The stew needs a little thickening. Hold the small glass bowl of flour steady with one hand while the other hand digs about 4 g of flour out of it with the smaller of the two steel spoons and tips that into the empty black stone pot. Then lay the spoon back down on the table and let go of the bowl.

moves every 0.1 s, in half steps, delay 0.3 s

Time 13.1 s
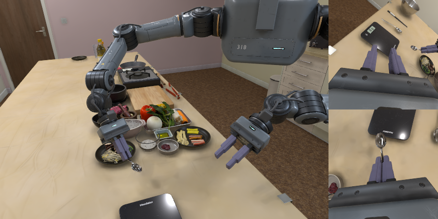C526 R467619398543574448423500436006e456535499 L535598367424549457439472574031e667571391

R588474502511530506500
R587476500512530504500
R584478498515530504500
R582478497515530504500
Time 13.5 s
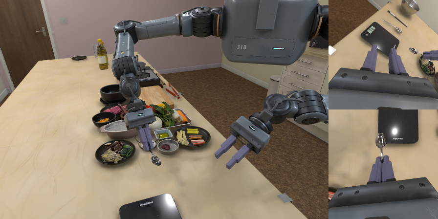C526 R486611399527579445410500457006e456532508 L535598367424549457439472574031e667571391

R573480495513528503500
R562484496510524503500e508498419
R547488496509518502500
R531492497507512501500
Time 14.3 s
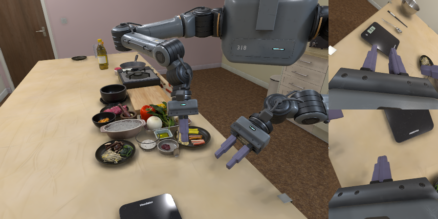C526 R514603398505588452400500490000e458533484 L536598367424549457439472574031e667571390

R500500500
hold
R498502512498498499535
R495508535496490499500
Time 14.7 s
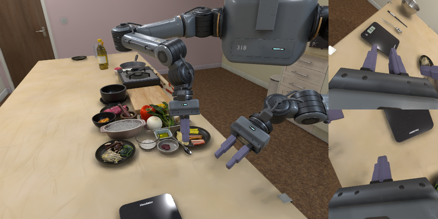C526 R514603398504588452400500491000e459533482 L535598367424548457439472574031e667571390

R493514563496484499500
R490520587494478498500
R488522598491474495500
R487524602491472495500
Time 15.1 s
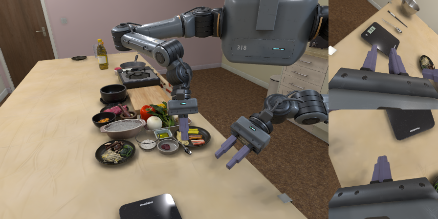C526 R513604403506587451401500486000e457534487 L536598366424548457439472574031e667571390

R487526600493472497500
R489530594493474497500
R490534589491476495500
R491538585493478497500
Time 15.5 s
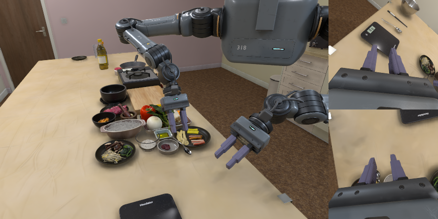C526 R511610424518584449405501468035e456531516 L535599367424549457439472574031e667571390

R489538578494478498500
R490540574494480498500e520476542
R493536563494484498500e517484534
R495526547494488498500
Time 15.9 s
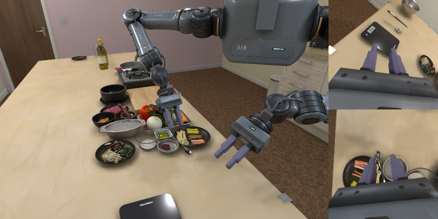C526 R508617444529580448413501452035e462522537 L536599367424549457439472574031e667571390

R496518530498492499500
R497508513500496500500
hold
hold
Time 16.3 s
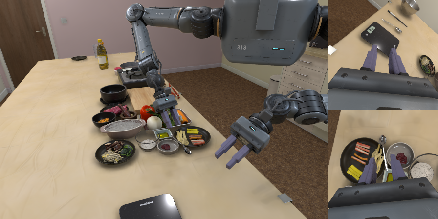C526 R507624456536578449418500442035e466518544 L536599367424549457439472574031e667571390

R507514488499500507483
R514526476499500514500
R521532471499500517500
R518532471498500519500
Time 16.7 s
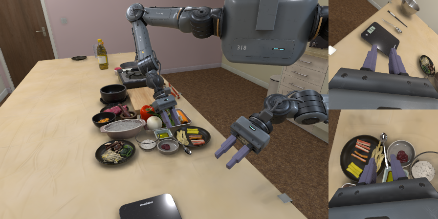C526 R506625457536578449419499441035e466517545 L535598367424548457439472574031e667571390

R513530477499500514500
R510528485499500507500
R505524491
R501518496
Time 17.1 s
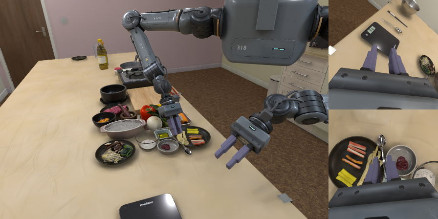C526 R511632451526581448420488441018e462524536 L536598367424549457439472574031e667571390

R501516498
R501514498
R501510498
hold
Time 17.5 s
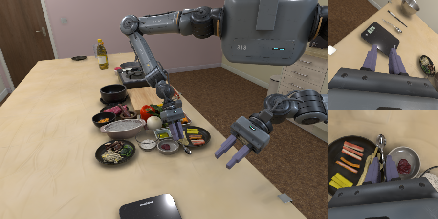C526 R512637449525582448420486441018e460529531 L535598367424548457439472574031e667571390

hold
R500498500500500500482
hold
hold
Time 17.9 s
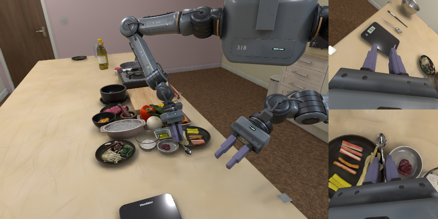C526 R512638449525582448420486441018e459530529 L536598367424548457439472574031e667571390

hold
hold
hold
hold
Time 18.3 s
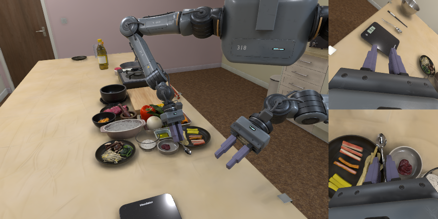C526 R512638448525582448420486441013e459530529 L536598367424548457439472574031e667571390

hold
hold
hold
hold
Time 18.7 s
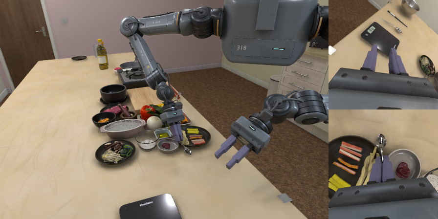C526 R512638449525582448420486441006e459530530 L536598367424548457439472574031e667571390

hold
hold
hold
hold
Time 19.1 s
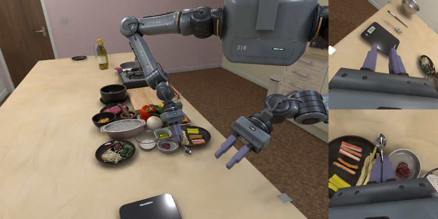C526 R512638449525582448420486441006e459530530 L536598367424548457439472574031e667571390

hold
hold
hold
hold
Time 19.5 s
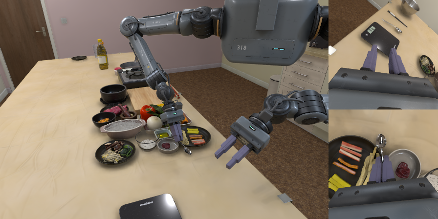C526 R512638449525582448420486441006e459530530 L536598367424548457439472574031e667571390

hold
hold
hold
hold
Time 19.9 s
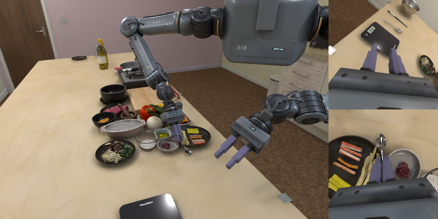C526 R512638449525582448420486441006e459530530 L535598367424548457439472574031e667571390

hold
hold
hold
hold
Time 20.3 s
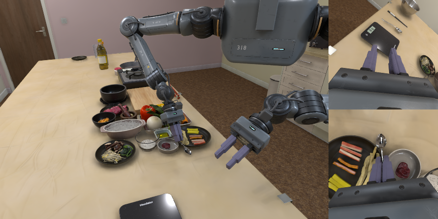C526 R512638449525582448420486441006e459530530 L535598367424548457439472574031e667571390

hold
hold
hold
hold
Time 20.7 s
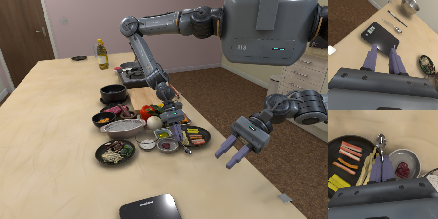C526 R512638449525582448420486441006e459530530 L536598367424548457439472574031e667571390

hold
hold
hold
hold
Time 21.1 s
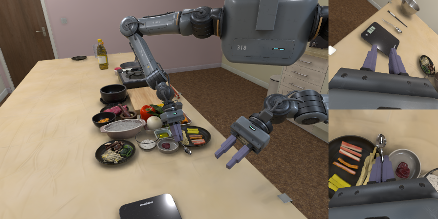C526 R512638449525582448420486441006e459530530 L536598367424548457439472574031e667571390

hold
hold
hold
hold
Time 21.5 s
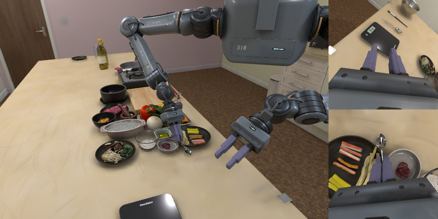C526 R512638449525582448420486441006e459530530 L536598367424548457439472574031e667571390

hold
hold
hold
hold
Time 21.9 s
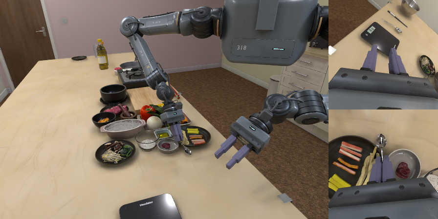C526 R512638449525582448420486441006e459530530 L535598367424548457439472574031e667571390

hold
hold
hold
hold
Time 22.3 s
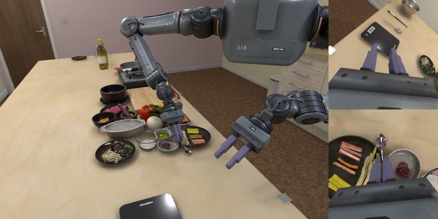C526 R512638449525582448420486441006e459530530 L536598367424548457439472574031e667571390

hold
hold
R501490496
R503478487
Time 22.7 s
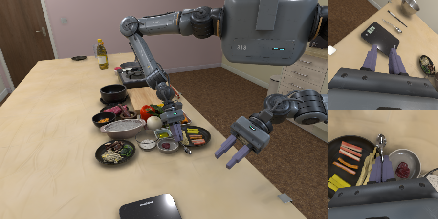C526 R512638449525582448420486441006e459530530 L536598367424548457439472574031e667571390

R508460481
R510448478
R510442475500502500500
R507440465501506498500
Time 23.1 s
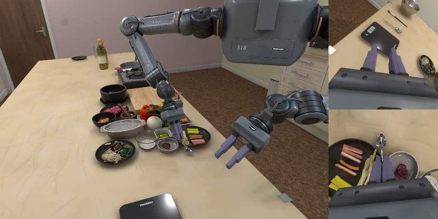C526 R512635447525582448420486441006e460530530 L536598367424549457439472574031e667571390

R504444447502514497500
R499452428502522494500
R492458414502530491500
R488464409503534490500
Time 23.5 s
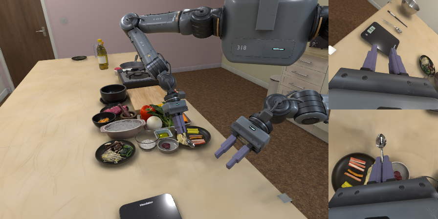C526 R514622440523582448418487444006e460527531 L535598367424548457439472574031e667571390

R487466408505536491500e486518412
R488466409505534491500e490510407
R490470420503530493500
R492476437503526493500
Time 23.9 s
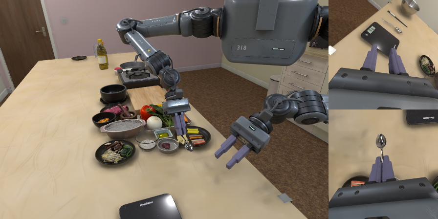C526 R512613421516582445407494464006e457531519 L535598367424548456439472574031e667571390

R495482455502520494500
R495488471501512496500
R498494486
R500500497500502500500
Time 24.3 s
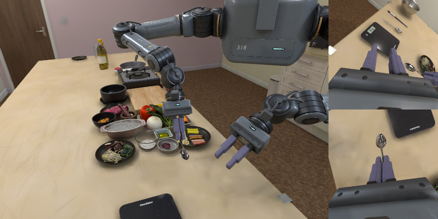C526 R510607405509583444401501484006e456533501 L536598367424548456439472574031e667571390

hold
hold
B500500499
B499499493
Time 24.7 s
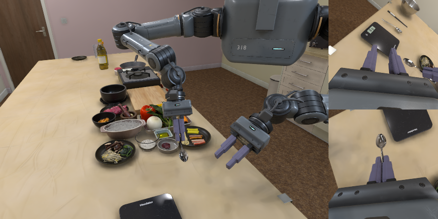C526 R510606402508583444401502489006e456533497 L535598367424548457439472574031e667571390

B498499481
B497498467
B496497455
B495496445
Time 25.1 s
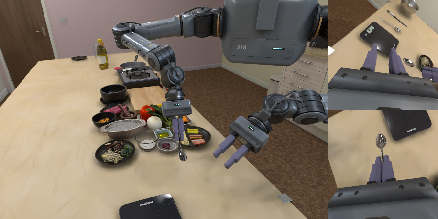C526 R509606404507583444401502490006e456533498 L534598368423549458441472575031e666571390

B494495436
B493495430
B492495427
B493495427
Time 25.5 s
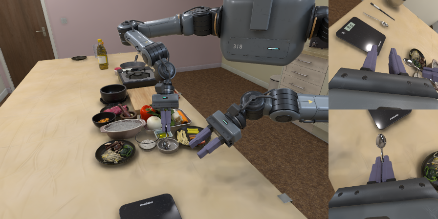C526 R496606421499583444400502505006e458533519 L516598381418548469452472583031e652571385

B493495429
B493496434
B494496442
B496497451
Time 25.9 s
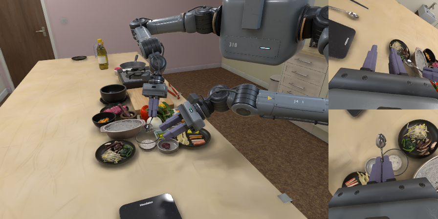C526 R483606450486583445404502527006e467533553 L493599407413549488472472592031e627571380

B497497462
B498498475
B499499489
hold
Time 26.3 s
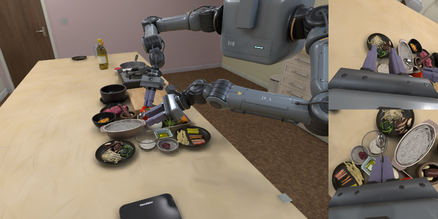C526 R477606473477583448410502543006e480533580 L480599430413549503488472595031e606571380

hold
hold
hold
R507502495505504497500 L503520500
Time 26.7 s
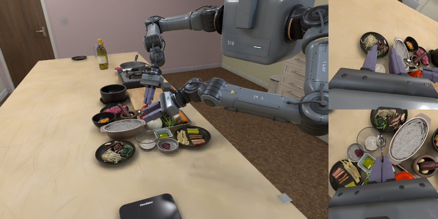C526 R476606478476583449411502545006e484533586 L478598434413549506491472596031e600571381

R512502489511508493500 L506542499
R517502483517512488500 L508558496
R520502478522514485500 L510566497
R523502475524516483500 L508564499500502500500
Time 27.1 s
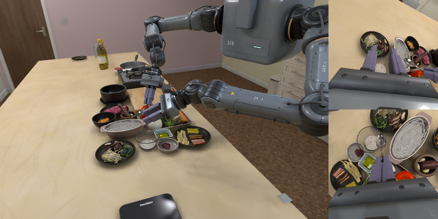C526 R477606477476584452412502547006e483533584 L478601434413549506491472595031e601572381

R523504475522518482500e473484402 L507556498
R520504475522518482500e479472404 L506542499
R517504475522516482500e485466413 L504530501
R515504478518514484500e492466427 L501514498
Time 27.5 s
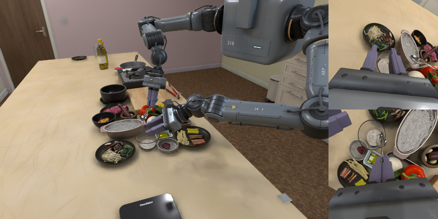C526 R482607472482593468418504557006e476533567 L480615433413549507491472596031e604576382

R511504483514512488500e497468446 Le499502502
R507502491509508492500e497476462
R505500494505504494500e498484480
R502502497502502497500e500492490
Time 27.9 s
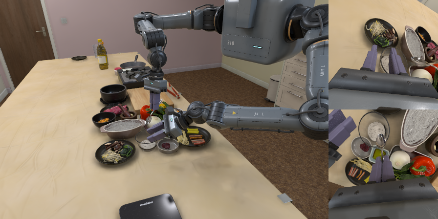C526 R485608467492598484426505567006e472526548 L480620433413549507491472596031e605577384

hold
hold
R500498500
hold
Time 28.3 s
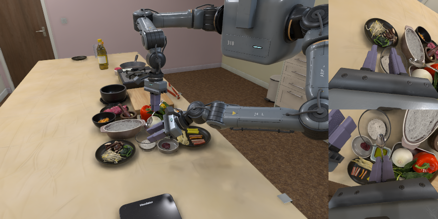C526 R486609466495599488428505570006e472523543 L480620433413549507491472596031e605577384

hold
R501504496505500497500 L483518505
R500510490512500492500e504488460 L468534508
R500514484517502491500e505478443 L473538509
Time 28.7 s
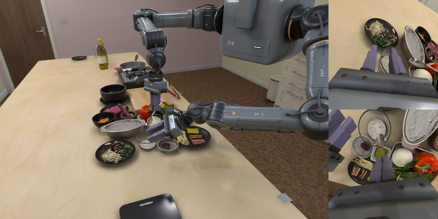C526 R486608466495599488428505570006e472522542 L480620433413549507491472596031e605577384

R499514479520502488500e509476431 L485536509500500500470e487512520
R502512481518500487500e512474433 L497534507
R500510484516500490500e513476442 L497526507
R497512490513502493500e511486458 L498518506
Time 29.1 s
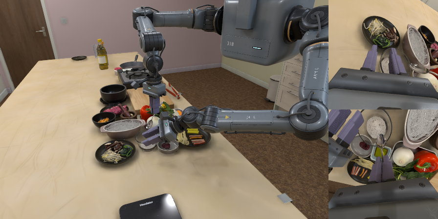C526 R486611463501600498429502571006e473520535 L475627435413549507492472595031e601580387

R499506492507500495500e511490468
R501502496502500497500
R501500498
hold
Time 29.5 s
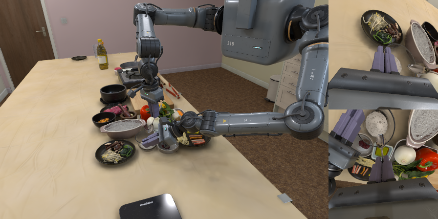C526 R486613460508599509430500571006e476516522 L475632436413549507491472595006e599582390

hold
hold
hold
hold
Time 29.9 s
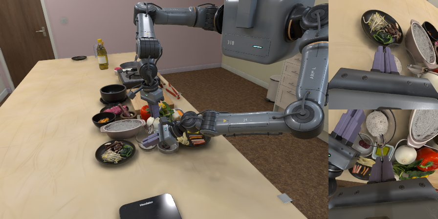C526 R486613460509599509430500571006e476515520 L475632436413549507491472596006e599581391

R498518499502500497500e503500490
R498534499505502494500
R497538498503504493500
R497538498502504494500
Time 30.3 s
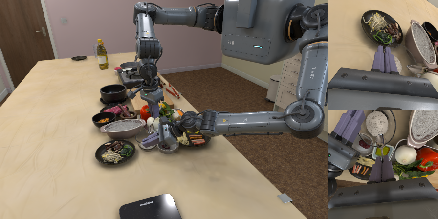C526 R486614460509599509430500571006e476515520 L475632436413549507491472596006e599581390

R497534500498502499500
R500528500492500507500
R499520502485500516500
R499514502481500521500
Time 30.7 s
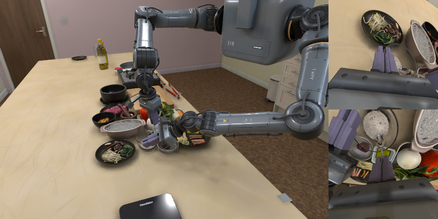C526 R486622459514598512431501573006e477519517 L475632436413549507491472596006e599582390

R496512499477500522500
R494512495477500522500
R493512492479500519500
R493510489482500516500
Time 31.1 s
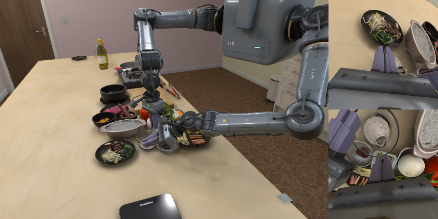C526 R486626460502600500431502572006e475521522 L475632436413549507491472596006e599582390

R492508488486500514500
R493506489487500513500
R494504488490500510500
R496504489491500508500e498498499
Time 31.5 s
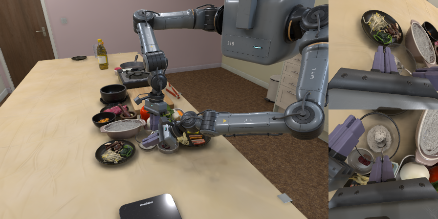C526 R484629458488598485431503572006e474523529 L475632436413549507491472596006e599582390

R497502490490500510500
R498500496487500513500
R500500500483500517500
R505500504480498522500
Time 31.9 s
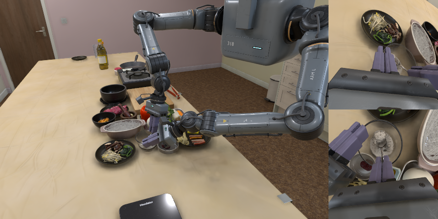C526 R483630455481596477431503572006e473524530 L475632436413549507491472596006e599582390

R511496509477498522500
R516494515476500524500
R519492518476500524500e497528546
R520490516473498524500e503528551
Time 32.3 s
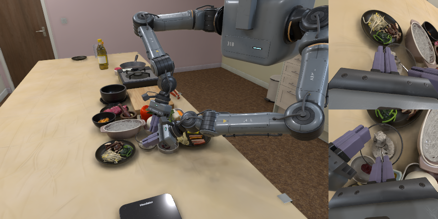C526 R483629455468588465430503571006e473526533 L475632436413549507492472596006e599582390

R517488517477500522500e499518540
R516484515481500518500e501494498
R515482510484498513500e498486480
R511480506486498512500e502510488
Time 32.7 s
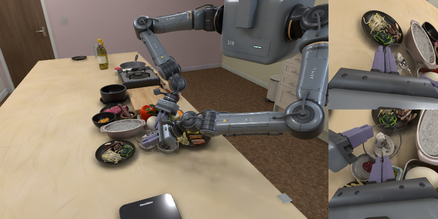C526 R488628459453573450429503570006e473531543 L475632436413549506491472596006e599581390

R505486509491502508500e503528502
R499492507496502505500e502518501
hold
hold
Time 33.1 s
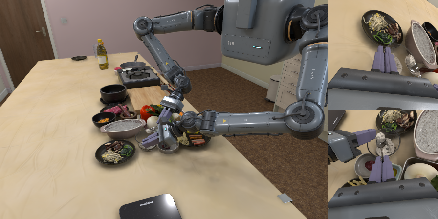C526 R491624462447563443429504570006e473532543 L475632436413549507491472596006e599582390

hold
L502500501
hold
R499498502
